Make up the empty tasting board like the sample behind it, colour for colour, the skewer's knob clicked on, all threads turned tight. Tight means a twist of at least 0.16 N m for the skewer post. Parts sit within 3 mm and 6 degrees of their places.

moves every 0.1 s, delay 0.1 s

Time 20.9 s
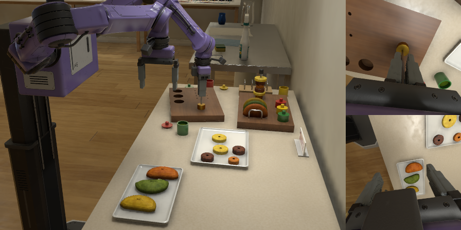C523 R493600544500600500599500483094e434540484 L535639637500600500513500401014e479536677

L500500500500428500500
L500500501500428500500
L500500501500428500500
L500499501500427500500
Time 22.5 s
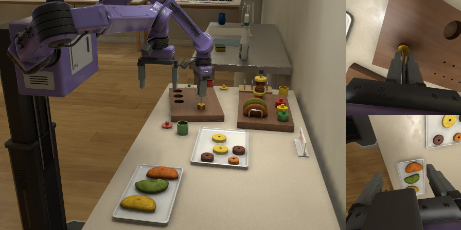C523 R493600544500600500599500483094e434540484 L535640637500600500475500597014e473528639

L500499500500470499500
L500500500
L500500500500497500486
hold
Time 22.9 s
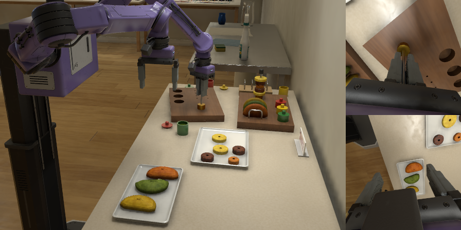C523 R492600544500600500599500483094e434540484 L535639637500600500428500569014e471529635

L500500500
hold
L500500500500503500500
L500500500500520500500
L500500500500542500500
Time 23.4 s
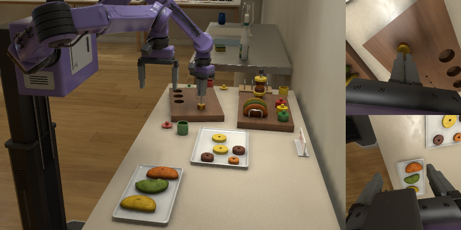C523 R492600544500600500599500483094e434540484 L535639637500600500428500569006e471529635

L500500500500561501500
L500500500500569501500
L500500500500572501500
L500500500500572501500
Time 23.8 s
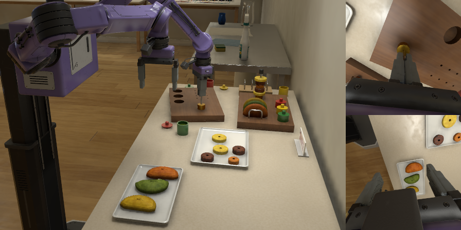C523 R492600544500600500599500483094e434540484 L535639637501600500474500597006e473527641

L500500500500573501500
L500500499501573501500
L500500499501573501500
L500500499501572501500
